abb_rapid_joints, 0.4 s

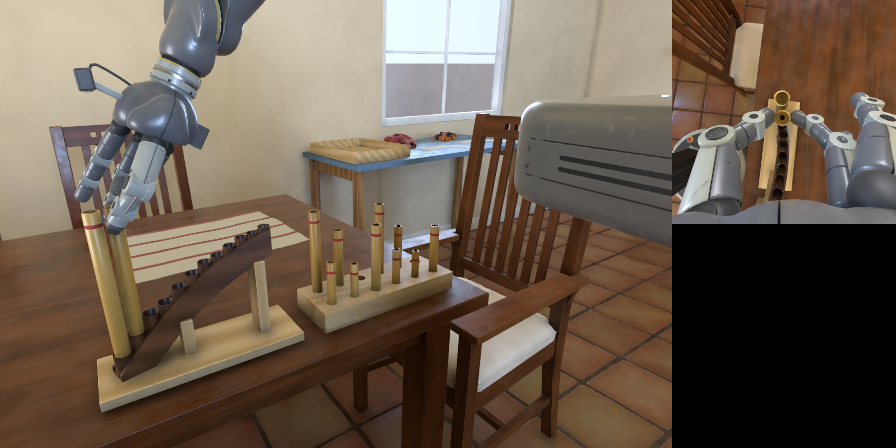R joints -15 50 42 97 -12 32 20, 431 545 256, -15 50 -85, 96 28 0, 20, tips 0 -24 175, 30 95 176, 0 18 178, -30 95 176. Torso joints 866. Camera -145 426 402, 90 -28 -32, -31 -95 -3
MoveAbsJ [-14.5,49.5,41.7,96.7,-12.4,32.1,19.6], vmax, fine, tool0;
g_MoveTo 19.5;
Set_thumb [0.0,-24.5,175.4];
Set_index [30.3,95.2,176.0];
Set_middle [0.0,18.4,178.0];
Set_ring [-30.3,95.2,176.0];
Set_torso [865.9];

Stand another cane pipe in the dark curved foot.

MoveAbsJ [-9.2,45.1,43.7,101.9,-11.4,30.5,22.1], vmax, fine, tool0;
g_MoveTo 38.0;
Set_thumb [0.0,-31.5,175.5];
Set_index [30.3,118.1,162.2];
Set_middle [0.0,28.9,178.0];
Set_ring [-30.3,118.1,162.2];
